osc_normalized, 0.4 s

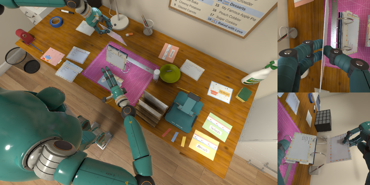R 394 -127 284, 42 90 -14, 16 8 98, 120, tips 0 -69 145, 12 68 146, -12 68 146. L 622 31 345, 37 -30 -88, -92 2 -40, 0, tips 0 6 145, 12 -6 146, -12 -6 146. Base. Camera 218 -458 948, 28 20 -94, 55 -83 -1

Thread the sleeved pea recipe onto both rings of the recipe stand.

[-0.001, 0.001, -0.006, -0.009, 0.010, -0.042, -0.91, 0.000, 0.000, 0.000, 0.000, 0.000, 0.000, 0.000, 0.000, 0.000, 0.008, -0.058, -0.054, 0.025, 0.033, 0.043, 1.00, 0.000, 0.000, 0.000, 0.000, 0.000, 0.000, 0.000, 0.000, 0.000, 0.000, 0.000, 0.000]
